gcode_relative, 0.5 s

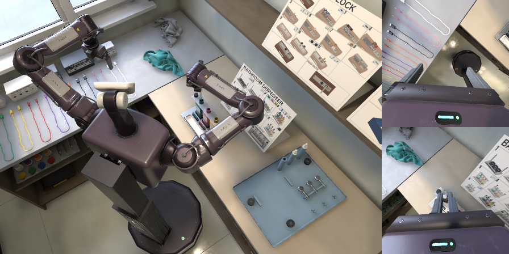R 553 -44 1078, 55 17 -82, 31 -95 0, 13. L 398 444 1179, 0 0 -100, 0 -100 0, 110. Base. Camera -271 -475 2190, 44 28 -86, 44 -89 -6

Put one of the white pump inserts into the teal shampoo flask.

T1 G91 G1 X1.0 Y-0.9 Z-74.9 A0.0 B0.0 C0.0 S0.0
